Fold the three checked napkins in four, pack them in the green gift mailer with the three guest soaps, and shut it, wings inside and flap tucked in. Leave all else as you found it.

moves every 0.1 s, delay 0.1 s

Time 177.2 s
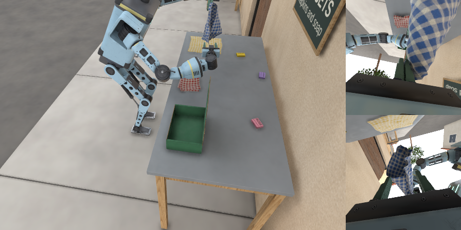C546 R567697613505497600400500505064e488711546 L560648635478557421596500473002e533654734

R494505502499493500500 L488508500500507500500
R495503501500493500500 L488506501500507500500
R495504501500493500500 L488506501500507500500
R494503501499493500500 L489506501500507500500
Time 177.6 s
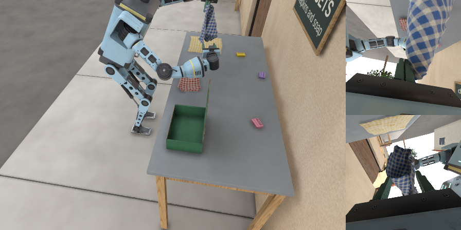C546 R564699613494497600400500494064e491709548 L555651635469557424593500463002e533657734

R494503501499492500500 L489506501500507500500
R494504501499492500500 L488506501500507500500
R494504502499493500500 L488506501500507500500
R495504501500493500500 L488506501500507500500
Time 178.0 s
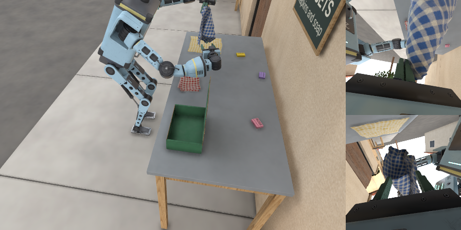C546 R561700614483499598402500483064e494707551 L549653636462557428588500453002e534659733

R495504501500493500500 L489506501500507500500
R495503501499493500500 L489506501500506500500
R494503501499493499500 L488506501500506500500
R494504501500493499500 L489506502500507500500
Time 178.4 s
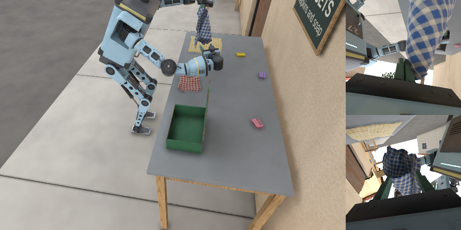C546 R559702614472499596404500472064e497706554 L544656636455557432583500444002e534662732

R495504501500493500500 L490506501500506500500
R496502501499494500500 L491505500500505500500
R497501500499496500500 L493503501500504500500
R498501500 L496502501
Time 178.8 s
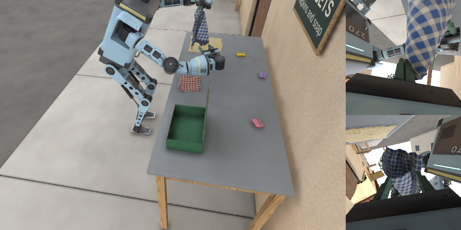C546 R557703615463500593407500463064e500704557 L540658637449557436578500437002e534664732

L499501500500501500500
R500501500
hold
hold
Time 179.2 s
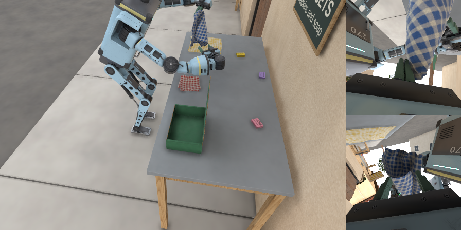C546 R556703614462500593407500462064e500704558 L540659637448557437577500436002e534664731

hold
hold
hold
hold
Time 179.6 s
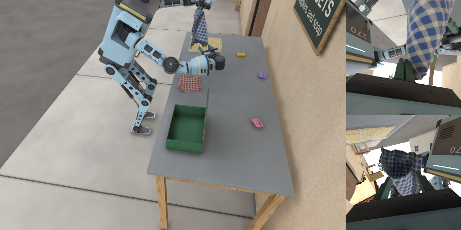C546 R556703614462500593407500462064e500704558 L540659637448557437577500436002e534664731

hold
hold
hold
hold
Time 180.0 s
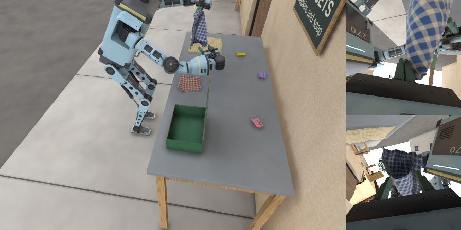C546 R556703615462500593407500462064e500704558 L540659637448557437577500436002e534664731

hold
hold
hold
hold
hold
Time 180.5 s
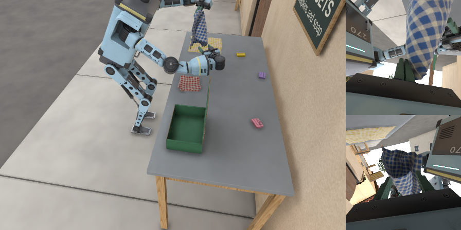C546 R556703614462500593407500462064e500704558 L540659637448557437577500436002e534664731

hold
hold
hold
hold
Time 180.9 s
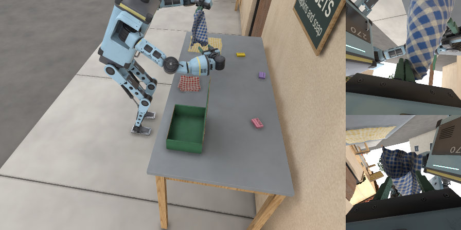C546 R556703614462500593407500462064e500704558 L540659637448557437577500436002e534664731

hold
hold
hold
hold
